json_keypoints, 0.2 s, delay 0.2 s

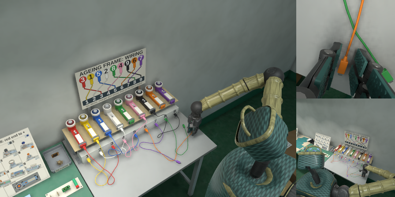R 567 -402 30, 0 0 -100, 100 0 0, 25. Camera -10 711 1464, 49 -54 -68, -73 -69 2
{"arm": {"points": [566.7, -402.3, 150.0, 544.4, -402.2, 30.0, 589.1, -402.4, 30.0]}}

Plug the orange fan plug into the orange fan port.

{"arm": {"points": [566.1, -403.1, 140.4, 543.2, -402.9, 20.4, 588.7, -403.0, 20.4]}}
